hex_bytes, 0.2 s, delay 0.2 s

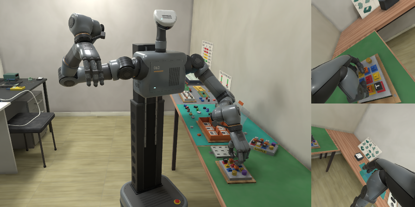R -228 210 854, 0 100 0, 47 0 -88, 96, tips 17 -13 122, 29 106 123, 6 107 125, -18 107 121. L 379 595 904, -1 100 10, -33 -9 94, 11, tips 17 -29 108, 26 -68 111, 6 -44 75, -13 -40 67. Base. Camera 644, 1 34 94, 100 -2 0

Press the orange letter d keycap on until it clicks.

800800800800800800000800800800800800800800800800800800800800800800800800800E6E800800800800800800800800800800800800800800800
